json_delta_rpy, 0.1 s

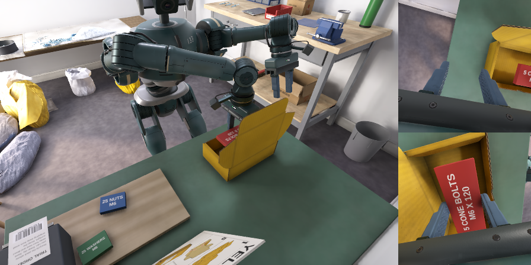R 509 2 110, 1 0 -100, -100 -2 -1, 54. L 492 212 182, 34 0 -94, 2 -100 1, 52. Base. Camera 890 -380 580, -63 39 -67, 54 84 -1

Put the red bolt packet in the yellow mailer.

{"right": {"position": {"x": 1.7, "y": 3.9, "z": -19.0}, "rotation": {"roll": 0.0, "pitch": 0.0, "yaw": -0.5}, "grip": 0.46}}
